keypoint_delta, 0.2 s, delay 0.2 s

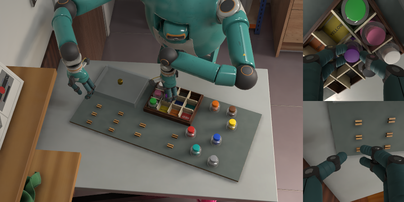R -320 1433 1155, 8 100 -3, 91 -8 -40, 21, tips 0 -20 145, 12 19 146, -12 18 146. L 23 1512 1201, 0 100 0, -37 0 93, 20, tips 0 18 146, 12 -18 147, -12 -19 147. Base. Camera 1577, -2 79 61, 100 3 0

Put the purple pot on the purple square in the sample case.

R500500500496500501504499498t500499500i500500500m500501500 L502495499492499520506499482t500512499i500488500m500488500 B500500500
